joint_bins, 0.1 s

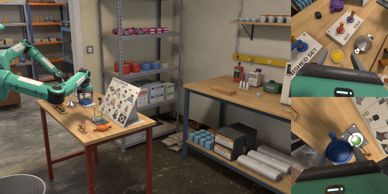R joints 71 28 -72 88 -107 99 -15, 636 -125 151, -1 0 -100, 95 -32 -1, 83. L joints -66 118 25 100 -30 13 -67, 596 389 73, 44 -46 -77, -72 -69 -1, 77. Torso joints 706. Base. Camera 331 -2049 788, 36 88 -30, 93 -38 0

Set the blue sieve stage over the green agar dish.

130 129 128 123 130 127 108 169 128 128 128 128 128 128 128 179 128 128 128 128
